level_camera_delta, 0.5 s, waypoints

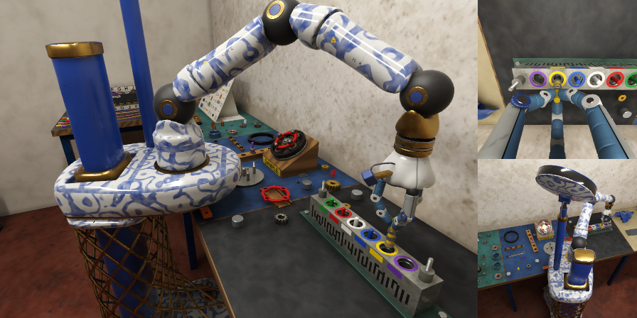R 299 355 465, -1 100 0, 16 0 99, 5, tips 0 -11 146, 8 5 146, -9 5 146. Base. Camera 509, -2 41 91, 100 4 0

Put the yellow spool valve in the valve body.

R496518499500500500495t500510495i487492492m513493492 B500500500
